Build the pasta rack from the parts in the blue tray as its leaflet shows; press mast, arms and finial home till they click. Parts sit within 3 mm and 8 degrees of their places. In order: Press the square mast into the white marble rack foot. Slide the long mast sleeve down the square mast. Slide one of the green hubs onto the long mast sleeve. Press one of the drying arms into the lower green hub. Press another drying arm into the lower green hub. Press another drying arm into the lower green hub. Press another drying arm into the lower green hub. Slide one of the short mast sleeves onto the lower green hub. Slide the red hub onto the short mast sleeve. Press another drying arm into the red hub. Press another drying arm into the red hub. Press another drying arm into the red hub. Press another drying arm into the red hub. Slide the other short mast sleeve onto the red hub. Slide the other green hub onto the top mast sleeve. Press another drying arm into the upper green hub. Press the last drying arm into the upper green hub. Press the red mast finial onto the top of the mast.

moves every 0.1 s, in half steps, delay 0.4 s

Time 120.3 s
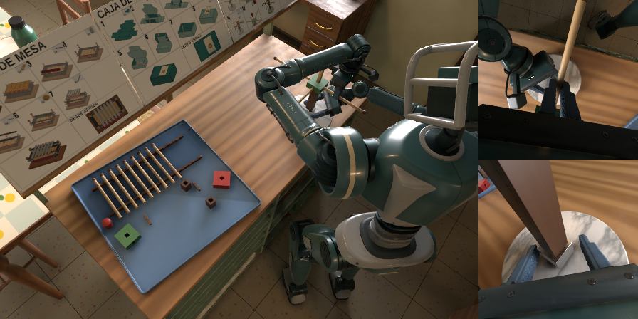C557 R585766485415553494493500600067e691729445 L601727471499600501436500424009e536684439

hold
hold
L497502505
hold
hold
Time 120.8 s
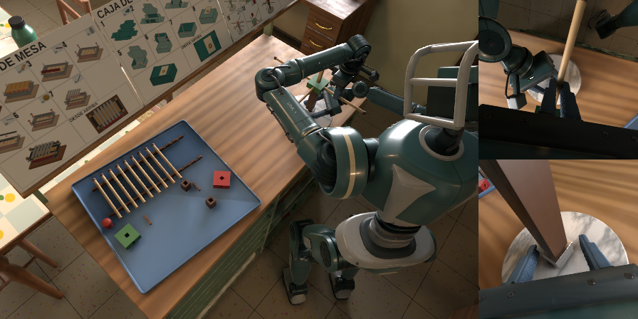C557 R584766485415553494493500600067e691729445 L601727471499600501435500424009e536684439

hold
L504488499
L510470490498498498500
Re496504497 L507452473499492496500e493458496
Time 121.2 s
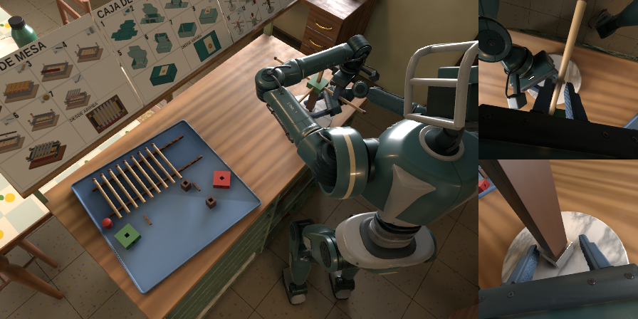C557 R585766485415553494493500600067e691729445 L601727471498600502435500424022e536684439

L492444458497484493500e474452485
L463448438494468489500e444468464
L435458426493454484500e414490440
L406474428495442487500e398496417
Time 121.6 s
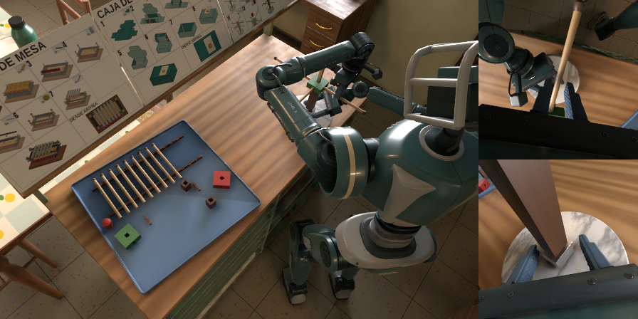C557 R584766485415553494493500600067e691729445 L603724470499600501436500423022e536683440

L389484435495436493500
L379492443496434497500
L374496448498432500500
L371500450498432500500
